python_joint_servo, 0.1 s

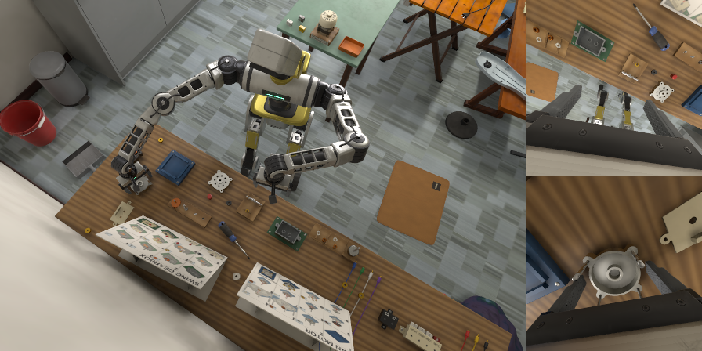R joints 87 44 -118 34 -65 72 -75, 539 -501 23, 0 0 -100, 88 -48 0, 106. L joints 114 24 -95 81 -69 98 -122, 475 93 280, 0 0 -100, 0 -100 0, 110. Torso joints 428. Base. Camera 869 149 1394, -36 -8 -93, -29 96 3
right.servo_j([1.523, 0.769, -2.060, 0.585, -1.143, 1.265, -1.311])
right.gripper.move(0.106)
left.servo_j([1.984, 0.416, -1.659, 1.419, -1.210, 1.706, -2.130])
left.gripper.move(0.110)
torso.move(0.428)
base.move(0.000, 0.000, 0.000)

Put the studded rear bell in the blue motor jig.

right.servo_j([1.523, 0.768, -2.059, 0.583, -1.143, 1.266, -1.312])
right.gripper.move(0.066)
